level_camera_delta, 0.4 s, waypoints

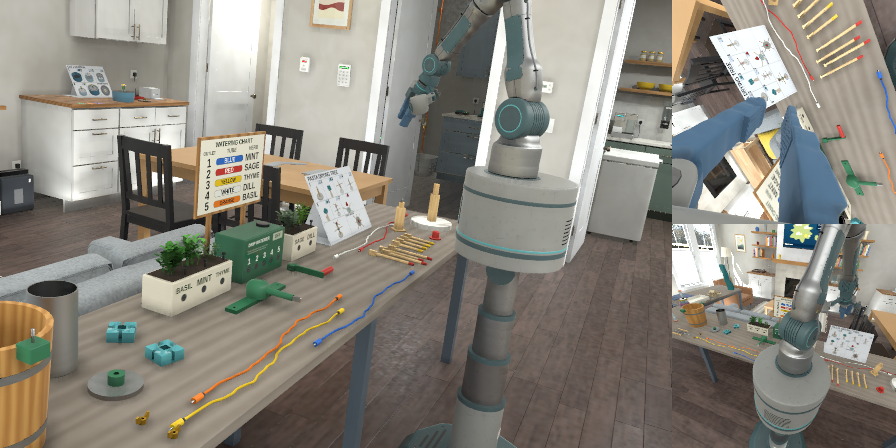R 275 206 2359, -29 87 40, 19 46 -87, 24. Base. Camera 743, 3 25 97, 99 -11 0

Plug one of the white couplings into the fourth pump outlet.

R337477458503481516500 B500500500
